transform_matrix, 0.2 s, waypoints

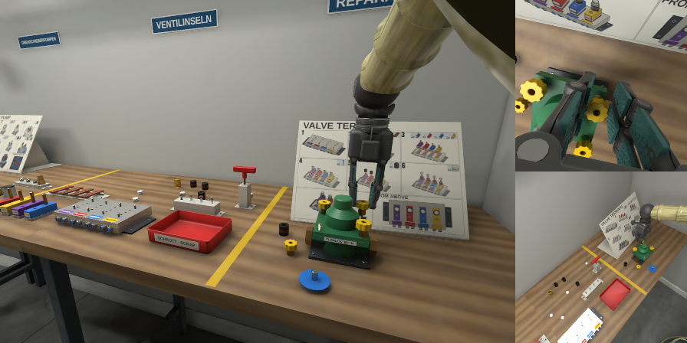R 893 -164 116, 0 1 -100, 16 -99 -1, 26. Base. Camera 313 -227 321, 84 48 -26, 50 -87 -1
matrix: 0.988 0.157 -0.005 0.893 0.157 -0.987 0.009 -0.164 -0.003 -0.010 -1.000 0.116; gripper: 0.026
base: 0.000 0.000 0.000

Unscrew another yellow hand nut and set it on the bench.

matrix: 0.996 0.087 -0.004 0.895 0.087 -0.996 0.009 -0.169 -0.003 -0.009 -1.000 0.132; gripper: 0.017
base: 0.000 0.000 -0.001
